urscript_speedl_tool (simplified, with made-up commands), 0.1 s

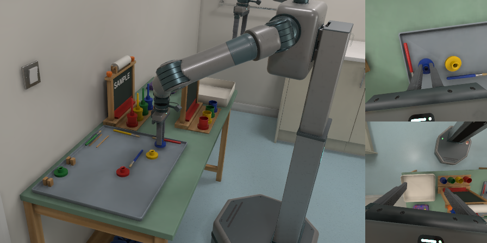R 350 481 2059, 0 100 0, -46 0 -89, 128. L -58 875 1491, 0 100 0, -27 0 -96, 23. Base. Camera 1671, 3 46 89, 100 -6 0

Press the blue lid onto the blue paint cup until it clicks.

right: speedl(in_tool([0.000, 0.000, 0.000, 0.00, 0.00, 0.00]), a=5)
right: rq_move(0)
left: speedl(in_tool([0.061, -0.070, -0.141, 0.00, 0.01, 0.09]), a=5)
left: rq_move(254)
set_base([0.000, 0.000, 0.00])
